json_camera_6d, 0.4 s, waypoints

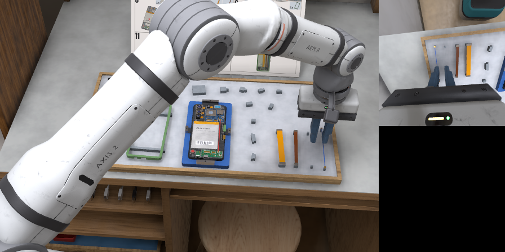R 272 21 1161, 0 69 72, -100 -7 7, 13. Base. Camera 912, -1 -69 -72
{"arm": {"position": [0.272, 0.021, 1.161], "rotation": [-0.099, 0.718, -0.689, -0.995, -0.069, 0.071], "gripper": 0.013}, "base": [0.000, 0.000, 0.000]}

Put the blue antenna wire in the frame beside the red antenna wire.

{"arm": {"position": [0.286, 0.030, 1.167], "rotation": [-0.099, 0.719, -0.688, -0.995, -0.065, 0.075], "gripper": 0.013}, "base": [0.000, 0.000, 0.000]}
